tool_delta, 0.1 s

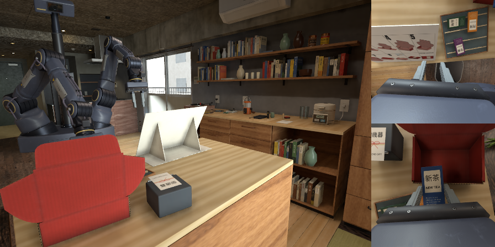R -335 288 690, 28 89 -37, -79 0 -61, 55. L -250 109 1099, 11 98 -18, -85 0 -53, 35. Base. Camera 1206, 0 19 98, 100 2 0

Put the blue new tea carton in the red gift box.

R550511537497501506494 L500500500 B500500500
